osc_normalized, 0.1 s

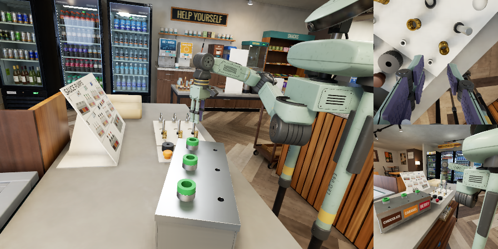R 540 -200 117, 0 1 -100, -64 -77 -1, 34. Base. Camera 607 688 397, -2 -94 -34, -100 -1 8

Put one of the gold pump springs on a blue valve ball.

[-0.004, -0.034, -0.008, 0.000, 0.000, 0.000, 0.43, 0.000, 0.000, 0.000]
